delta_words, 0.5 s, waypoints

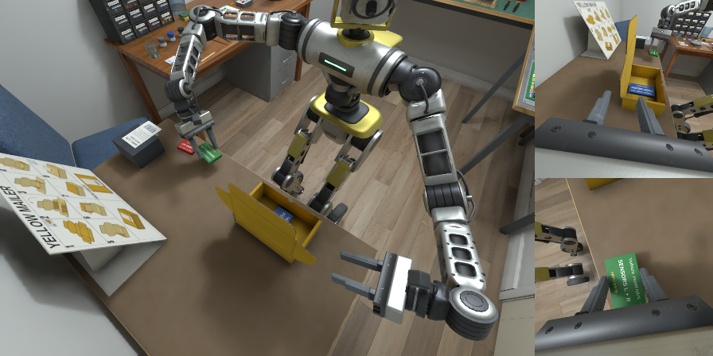R -202 627 543, 28 90 -33, -70 -4 -71, 54. L 162 522 127, -82 38 43, 51 14 85, 45. Base. Camera 691, 1 83 56, 100 -1 0

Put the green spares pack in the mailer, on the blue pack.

R right 143 up 61 near 136 tipnear 11 cw 31 tipleft 11 close 2 L right 1 tipaway 0 B500500500
